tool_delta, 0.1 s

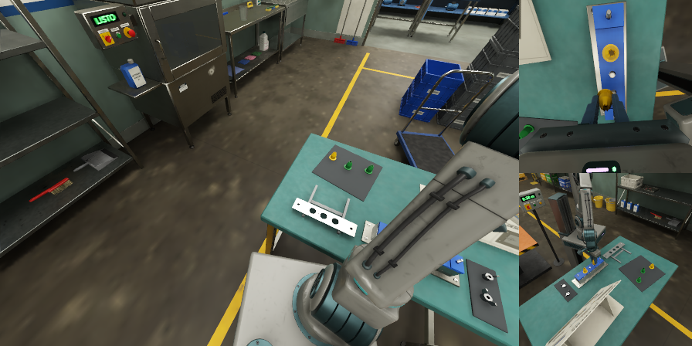R 502 570 232, 0 100 1, -49 0 -87, 23. Base. Camera 688, 0 78 63, 100 0 0

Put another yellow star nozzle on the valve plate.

R531519511500500500494 B500500500
